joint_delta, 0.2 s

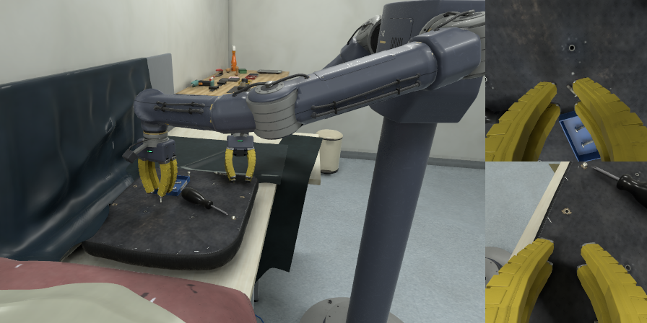R joints 36 29 -53 101 -121 72 -65, 521 3 95, 0 77 -64, 100 1 1, 30. L joints 73 12 -80 51 -142 103 69, 756 130 119, 2 5 -100, 90 -44 0, 17. Camera 548 957 563, -3 -92 -39, -100 3 1

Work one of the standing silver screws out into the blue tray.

R499497498490504502496499 L503490494481507502651499
